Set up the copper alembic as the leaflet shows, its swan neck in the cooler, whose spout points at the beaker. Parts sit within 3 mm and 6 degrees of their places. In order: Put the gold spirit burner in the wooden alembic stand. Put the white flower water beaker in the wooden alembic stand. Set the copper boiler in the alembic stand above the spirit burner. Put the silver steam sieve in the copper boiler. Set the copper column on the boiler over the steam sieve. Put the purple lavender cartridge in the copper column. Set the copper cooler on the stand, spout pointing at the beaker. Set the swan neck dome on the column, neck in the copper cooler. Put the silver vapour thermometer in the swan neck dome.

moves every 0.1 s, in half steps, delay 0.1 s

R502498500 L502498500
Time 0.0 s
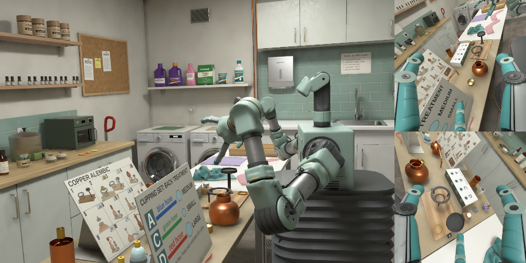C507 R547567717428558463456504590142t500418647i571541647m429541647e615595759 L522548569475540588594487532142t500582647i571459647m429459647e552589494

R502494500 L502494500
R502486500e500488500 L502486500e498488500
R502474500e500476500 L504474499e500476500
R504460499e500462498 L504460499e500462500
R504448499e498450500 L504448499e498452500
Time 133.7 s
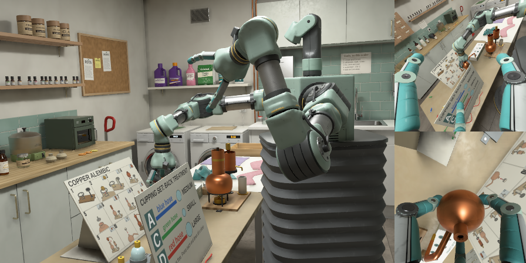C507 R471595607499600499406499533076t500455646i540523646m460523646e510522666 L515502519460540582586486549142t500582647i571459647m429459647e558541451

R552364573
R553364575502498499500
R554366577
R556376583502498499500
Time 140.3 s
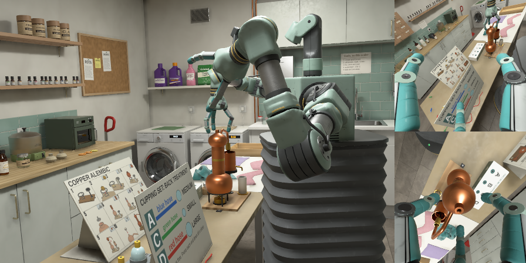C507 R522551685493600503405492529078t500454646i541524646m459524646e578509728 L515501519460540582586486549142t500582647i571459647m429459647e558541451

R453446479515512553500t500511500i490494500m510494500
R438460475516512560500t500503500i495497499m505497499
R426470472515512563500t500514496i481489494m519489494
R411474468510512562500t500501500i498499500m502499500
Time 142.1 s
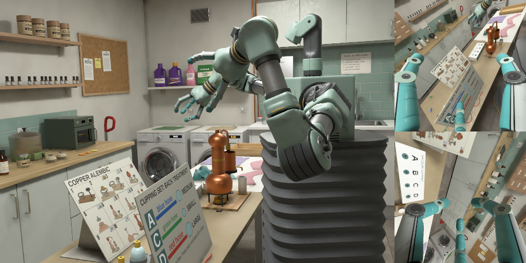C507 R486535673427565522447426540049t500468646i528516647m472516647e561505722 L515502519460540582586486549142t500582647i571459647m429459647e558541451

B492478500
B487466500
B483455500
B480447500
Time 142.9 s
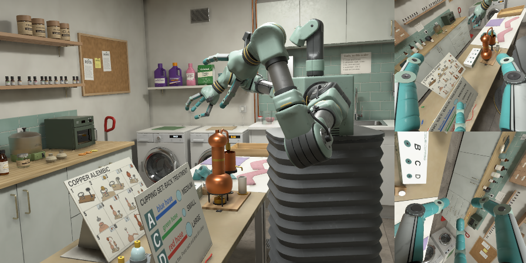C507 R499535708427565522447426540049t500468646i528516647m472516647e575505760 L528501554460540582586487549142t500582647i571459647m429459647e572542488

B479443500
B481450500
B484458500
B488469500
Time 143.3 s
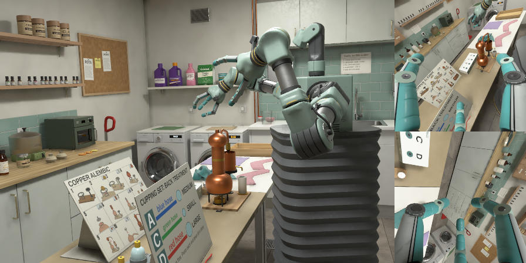C507 R507535731427565522447426540049t500468646i528516647m472516647e583505781 L536501577460541582586487549142t500582647i571459647m429459647e580542510

B493481500
hold
hold
hold
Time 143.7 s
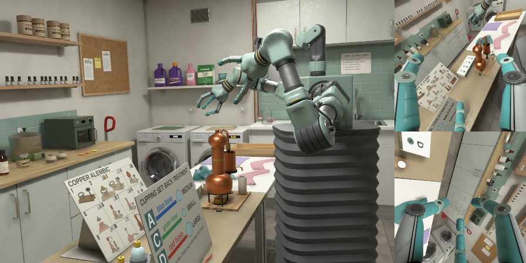C507 R509535738427565522447426540049t500468646i528516647m472516647e584504785 L538501584460541582586487549142t500582647i571459647m429459647e582542514

hold
hold
hold
hold
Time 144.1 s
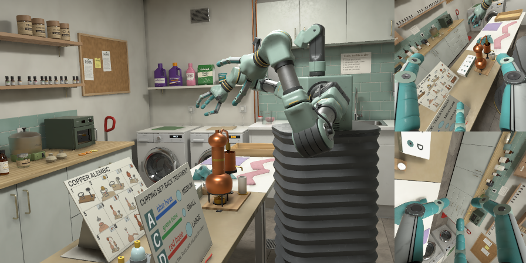C507 R509535736427565522447426540049t500468646i528516647m472516647e585505785 L538502582460540582586486549142t500582647i571459647m429459647e582541514

hold
hold
hold
hold
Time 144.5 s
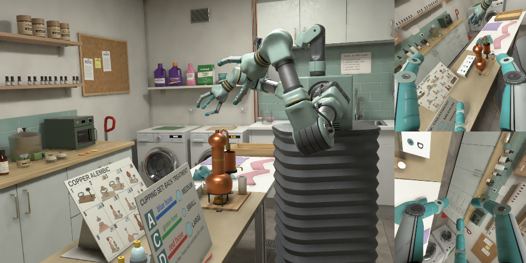C507 R509535737427565522447426540049t500468646i528516647m472516647e585505785 L538501583460540582586486549142t500582647i571459647m429459647e582541514

hold
R499510506
R491526511500500503500
R479554519501500504500
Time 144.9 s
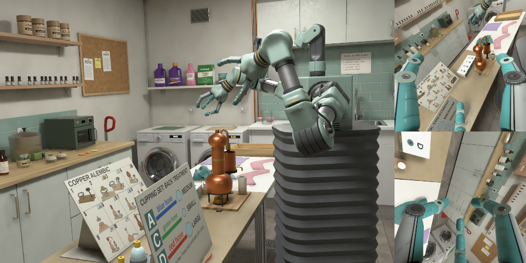C507 R509536737427564522447426540049t500468646i528516647m472516647e585506786 L538501582460540582586486549142t500582647i571459647m429459647e582541514

R468576528502500506500
R458602535503500508500
R452618539503500508500
R451628542
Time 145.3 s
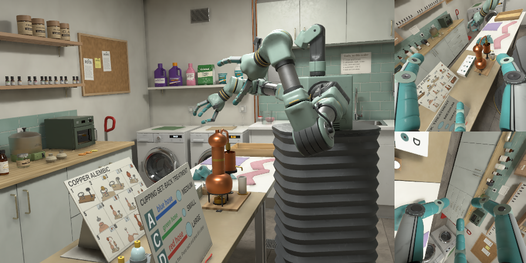C507 R502550742425562523449423540049t500468646i528516647m472516647e585515787 L538502582460540582586486549142t500582647i571459647m429459647e582541514

R455630540499498498500
R468630528495498486500e480534492
R485624513491498474500e471522486
R507618495488500462500e464514484
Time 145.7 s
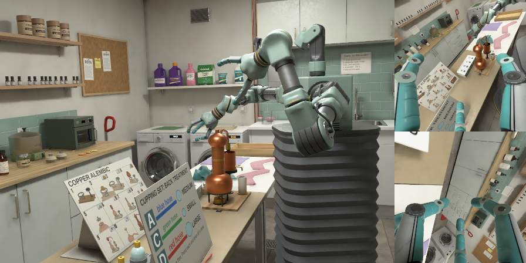C507 R495573748427565522446426540049t500468646i528516647m472516647e583522786 L538501583460540582586486549142t500582647i571459647m429459647e582541514

R523610484484500453500e459508480
R535606473482500444500e455506478
R538598471480500438500
R540596469479500436500
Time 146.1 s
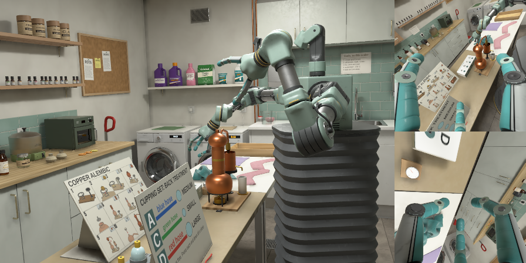C507 R499594745449584516428448546049t500468646i528516647m472516647e576524783 L538501583460540582586486549142t500582647i571459647m429459647e582541514

R540592469479500436500
R536586472480500441500
R531574475483500448500
R524556483487500460500
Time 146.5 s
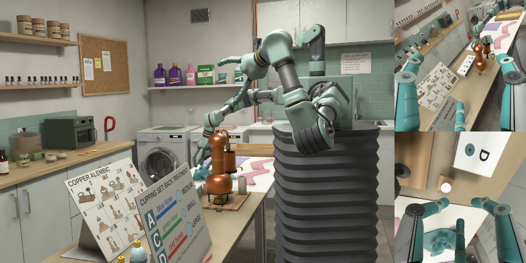C507 R506611739484599505415484550049t500468646i528516647m472516647e566527776 L538502583460540582586486549142t500582647i571459647m429459647e582541514

R518538487490500473500
R513518494
R508506497498500494500
hold
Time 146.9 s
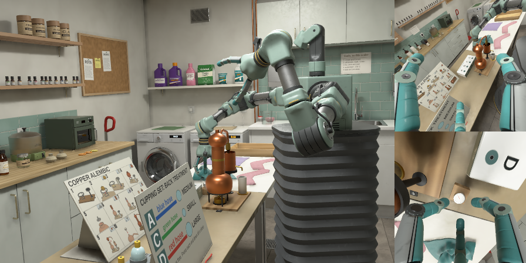C507 R509617737500600500414500550049t500468646i528516647m472516647e563529774 L538502582460540582586486549142t500582647i571459647m429459647e582541514

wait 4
R501498502
hold
hold
hold
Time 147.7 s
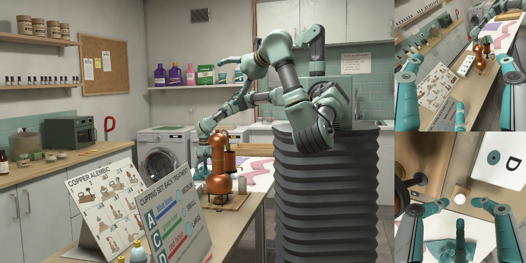C507 R509618737500600500414500550049t500468646i528516647m472516647e563529773 L538501582460540582586486549142t500582647i571459647m429459647e582541514

R501504502
R501510502
R502522499
R502532499t500502500i498499500m502499500
R503540500t500504499i494497498m506496498
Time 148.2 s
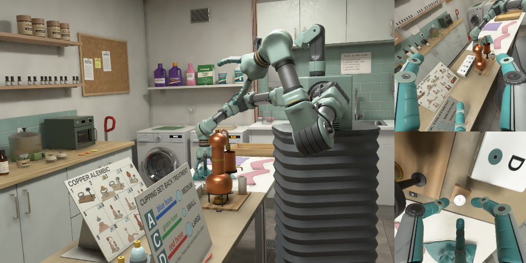C507 R509621737500600500414500550048t500468646i528516647m472516647e562531773 L538501582460540582586486549142t500582647i571459647m429459647e582541514

R501544502t500502500i498499500m502499500
R503540500t500504499i494496498m506496498
R503534500t500500501i502500501m498501501
R503522500t500499501i502501501m498501501
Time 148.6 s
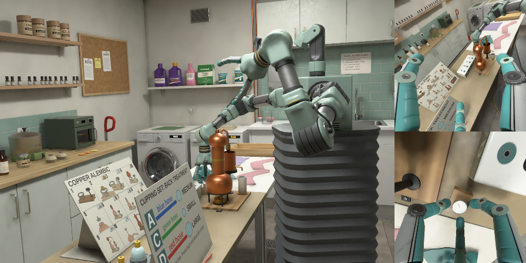C507 R509629737500600500414500550038t500472646i523513646m477513646e561535771 L538502583460540582586486549142t500582647i571459647m429459647e582541514

R502512499
hold
hold
hold
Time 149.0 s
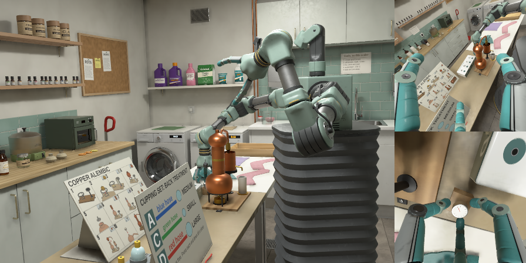C507 R509631737500600500414500550043t500470647i526515647m474515647e561536770 L538501582460540582586486549142t500582647i571459647m429459647e582541514

Rt500509500i492496500m508496500
Rt500512500i489494500m511494500
Rt500502499i497498499m503498499
Rt500507497i490494496m510494496
Rt500513494i484490491m516490491
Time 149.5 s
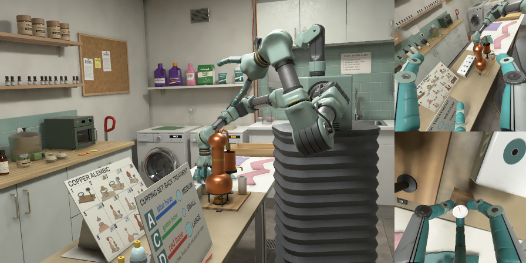C507 R509631737500600500414500550030t500477647i520511647m480511647e561536770 L538501582460540582586486549142t500582647i571459647m429459647e582541514

Rt500517493i479488489m521488489
hold
hold
R503492500i481489489
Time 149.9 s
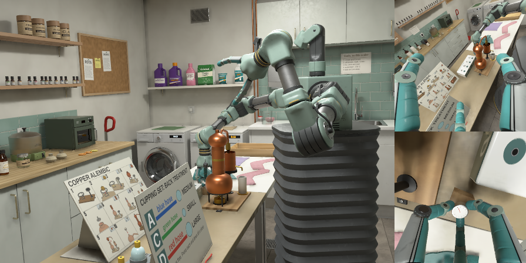C507 R509631737500600500414500550026t500479646i518510646m482510646e561536771 L538501582460540582586486549142t500582647i571459647m429459647e582541514

R503488500m519489489
R503478500
R503468500
R502452499
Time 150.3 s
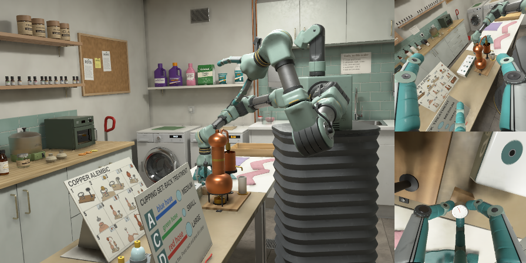C507 R509628737500600500413500550026t500479646i518510646m482510646e561535771 L538501583460540582586486549142t500582647i571459647m429459647e582541514

R500438493
R500420483e494454502
R496404471
R494386457
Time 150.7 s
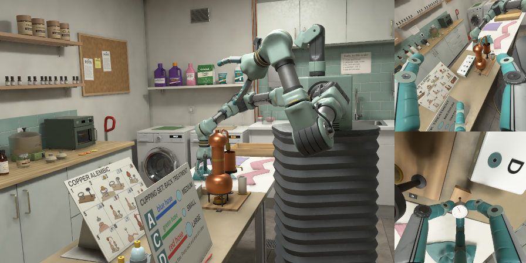C507 R509615735500600500413500550026t500479646i518510646m482510646e562528773 L538501583460540582586486549142t500582647i571459647m429459647e582542514

R493376446
R493368439500498500500
R494366436
R494364433
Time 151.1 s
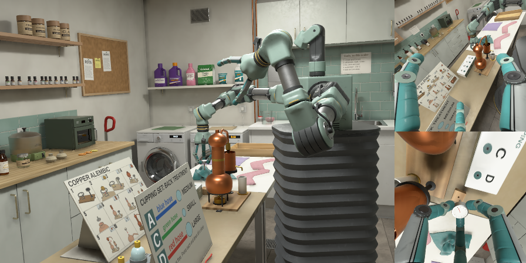C507 R507593725499600500413500550026t500479646i518510646m482510646e559516770 L538501582460540582586486549142t500582647i571459647m429459647e582541514

R494364433502498499500
R493364434
R493364434
R491364433499498498500
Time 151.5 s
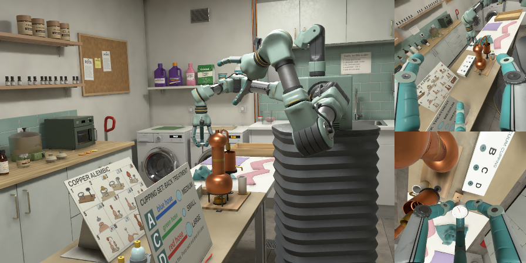C507 R506570713500600500413499549026t500479646i518510646m482510646e555501763 L538502582460540582586486549142t500582647i571459647m429459647e582541514

R494366433
R501374433500498500500
R514384434500498500500
R537406432
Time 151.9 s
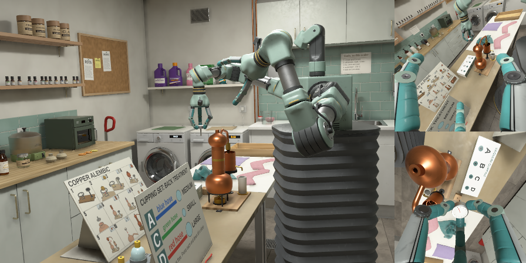C507 R505548701500600500412500548025t500479646i518510646m482510646e553486754 L538502582460540582586486549142t500582647i571459647m429459647e582541514

R559430434
R576458438500498500500
R582478449
R571492462
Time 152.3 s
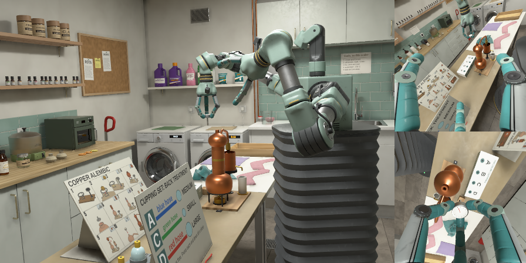C507 R517539690499600500412499547025t500479646i518510646m482510646e555477749 L538502582460540582586486549142t500582647i571459647m429459647e582541514

R553498475
R530498486
hold
hold
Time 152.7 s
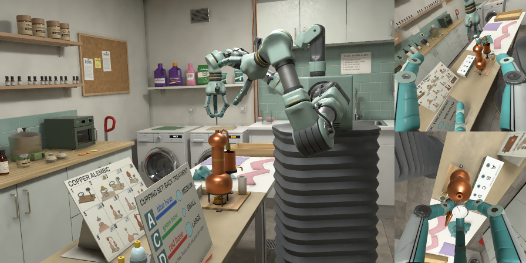C507 R523538686500600500412499547025t500479646i518510646m482510646e556474748 L538502582460540582586486549142t500582647i571459647m429459647e582541514

hold
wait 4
R503500505
hold
hold
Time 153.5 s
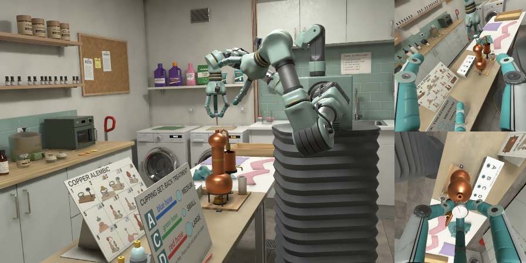C507 R523539686500600500412500547025t500479646i518510646m482510646e556474749 L538502582460540582586486549142t500582647i571459647m429459647e582541514

hold
R504500502
R504504502
R504510502
R502514503
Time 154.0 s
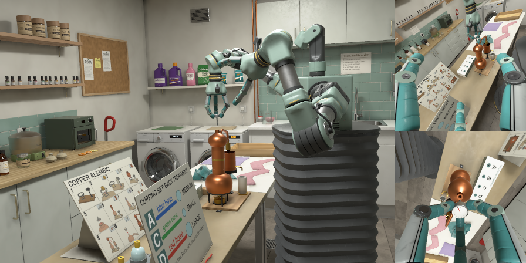C507 R523539686500600500412500547025t500479646i518510646m482510646e556475749 L538502582460540582586486549142t500582647i571459647m429459647e582541514

R502518503
R504520502
R504520502
R504516502
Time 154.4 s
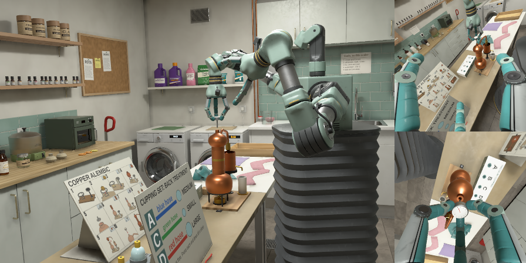C507 R523543686500600500412500547025t500479646i518510646m482510646e555477749 L538502582460540582586486549142t500582647i571459647m429459647e582541514

R502512503
R501506502
hold
hold
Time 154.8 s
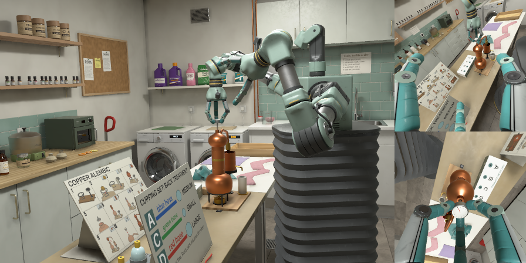C507 R523545686500600500412500547025t500479646i518510646m482510646e554478749 L538502582460540582586486549142t500582647i571459647m429459647e582541514

R504498502
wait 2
R502504503
R502510503
R502520503
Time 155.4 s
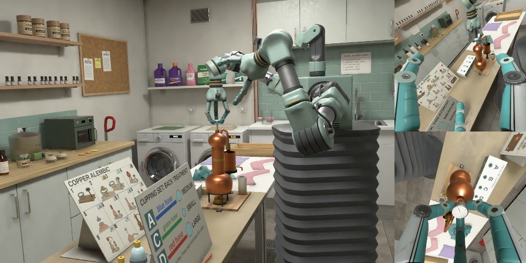C507 R523546686500600500412500547025t500479646i518510646m482510646e554478749 L538502582460540582586486549142t500582647i571459647m429459647e582541514

R501526502
R503530500
R503528500
R504520502
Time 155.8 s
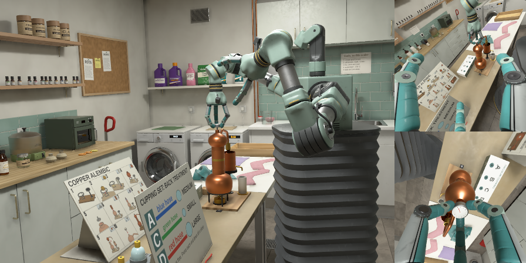C507 R523551686500600500412500547025t500479646i518510646m482510646e552481749 L538502582460540582586486549142t500582647i571459647m429459647e582541514

R502512503
hold
hold
hold
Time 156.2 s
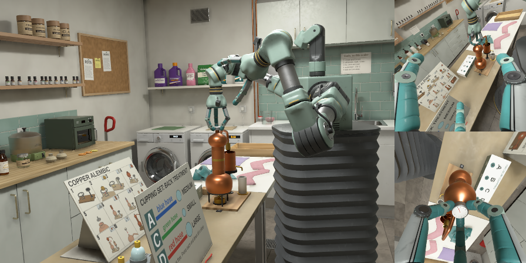C507 R523553686500600500412500547026t500479646i518510646m482510646e552482750 L538502582460540582586486549142t500582647i571459647m429459647e582541514

Rt500512495i485492493m514491493
Rt500504498i495497498m505497498
Rt500499500i501500500m499500500
Rt500498500i502501500m498501500
Rt500497500i502502500m498502500
Rt500496500i503502500m497502500
Rt500494500i505503500m495503500
hold
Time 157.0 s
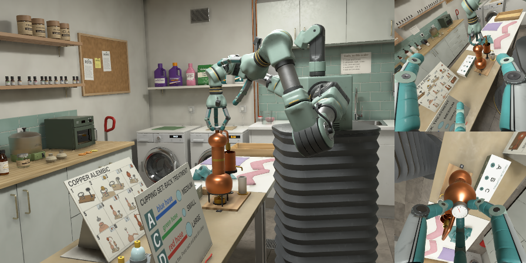C507 R523553686500600500412500547035t500474646i522513646m478513646e552482750 L538502582460540582586486549142t500582647i571459647m429459647e582541514

Ri503502500m497502500
Ri502501500m498501500
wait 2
R504490502
R502480503
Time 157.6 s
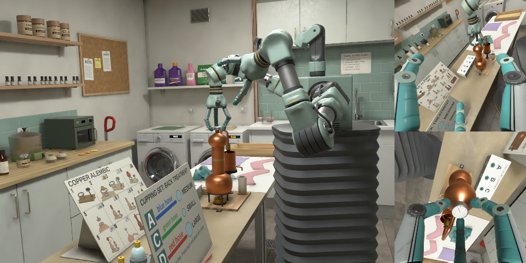C507 R523553686500600500412500547044t500470646i526515646m474515646e552482750 L538502582460540582586486549142t500582647i571459647m429459647e582541514

R502464506499498506500
R498452511501496512500
R495440521502490523500e526480519
R490438531505484535500e534484530
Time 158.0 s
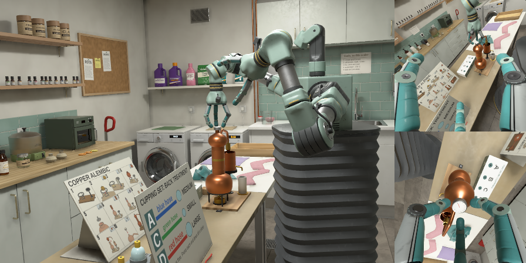C507 R523547687496600500411496546044t500470646i526515646m474515646e555478751 L538502582460540582586486549142t500582647i571459647m429459647e582541514

R484448546508478549500
R477462558511476556500
R471478567514474561500
R469488571516474564500
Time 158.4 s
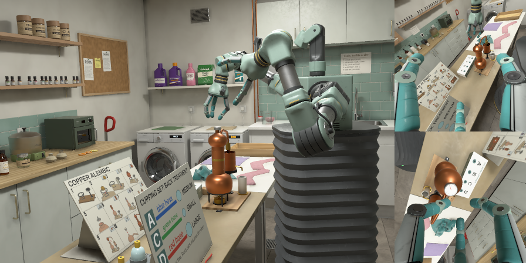C507 R518539695467595502411469533044t500470646i526515646m474515646e563479761 L538502582460540582586486549142t500582647i571459647m429459647e582541514

R464498577521472564500
R459500583524470561500
R452502595525468553500
R444504608528468544500
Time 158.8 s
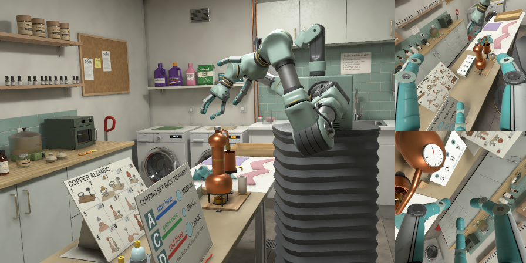C507 R510538708434575504426434513044t500470646i526515646m474515646e572492775 L538502582460540582586486549142t500582647i571459647m429459647e582541514

R437510623534466530500
R432512629536466519500
R434514625533466506500
R441512610530470498500
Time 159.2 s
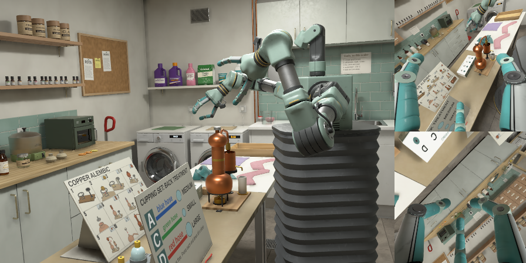C507 R498540729422562502438423485044t500470646i526515646m474515646e586508786 L538501583460540582586486549142t500582647i571459647m429459647e582542514

R456510583524478495500
R471506555517484496500
R484502529
hold
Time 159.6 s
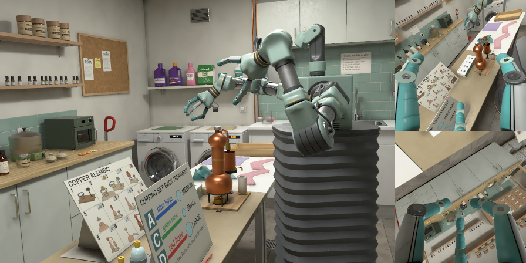C507 R490542743423564500439428467044t500470646i526515646m474515646e589511788 L538501583460540582586486549142t500582647i571459647m429459647e582541514

hold
hold
hold
hold
R503498498
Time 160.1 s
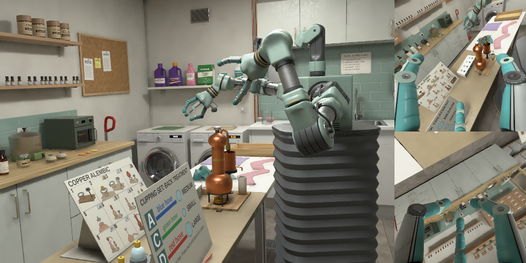C507 R490542744424564500439428466044t500470646i526515646m474515646e589511788 L538501583460540582586486549142t500582647i571459647m429459647e582541514

R502496496
hold
hold
hold
hold
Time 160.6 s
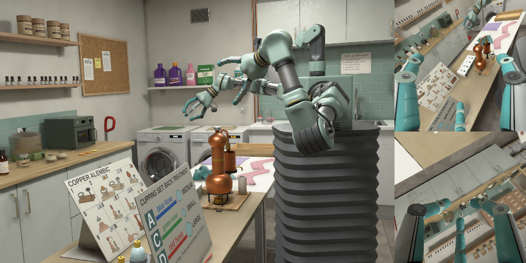C507 R490542743424564500439428466044t500470646i526515646m474515646e589511788 L538501583460540582586486549142t500582647i571459647m429459647e582541514

hold
hold
hold
hold
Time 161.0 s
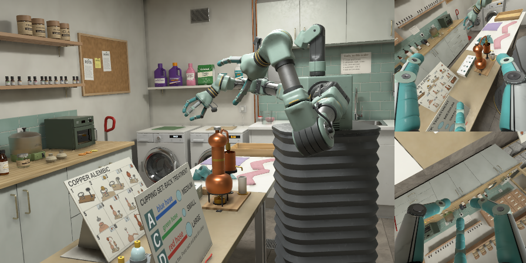C507 R489542743424564500439428466044t500470646i526515646m474515646e589511788 L538501583460540582586486549142t500582647i571459647m429459647e582541514

hold
hold
hold
hold
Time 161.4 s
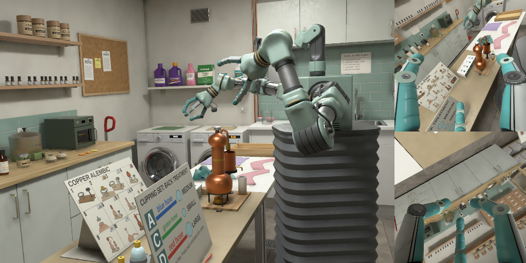C507 R489542743424564500439428466044t500470646i526515646m474515646e589511788 L538501583460540582586486549142t500582647i571459647m429459647e582541514

done
